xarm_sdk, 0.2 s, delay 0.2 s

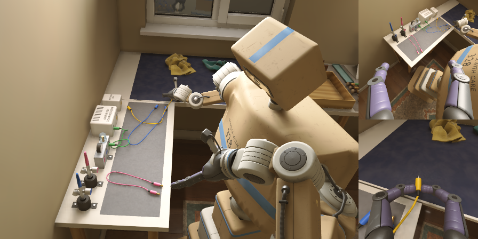R 112 -739 35, 1 -82 -57, -100 0 -1, 7, tips 0 -12 129, 0 12 131. L 268 87 388, 24 -66 -71, -85 -50 18, 126, tips 0 75 146, 0 -74 147. Base. Camera 471 553 945, -24 -74 -63, -96 26 6
right.set_servo_cartesian([111.6, -739.2, 34.8, -178.9, -55.1, -90.9])
right.set_gripper_position(48)
right.move_thumb(0.0, -11.8, 129.2)
right.move_index(0.0, 11.8, 130.6)
left.set_servo_cartesian([268.5, 86.9, 388.5, 166.1, -42.8, -49.7])
left.set_gripper_position(850)
left.move_thumb(0.0, 74.6, 146.0)
left.move_index(0.0, -74.1, 146.5)
base.move(0.0, 0.0, 0.0)

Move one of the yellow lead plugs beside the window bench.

right.set_servo_cartesian([96.5, -748.7, 6.1, -179.5, -55.0, -94.3])
right.set_gripper_position(0)
right.move_thumb(0.0, -2.4, 123.3)
right.move_index(0.0, -6.2, 119.1)
left.set_servo_cartesian([268.3, 87.1, 388.4, 166.1, -42.9, -49.7])
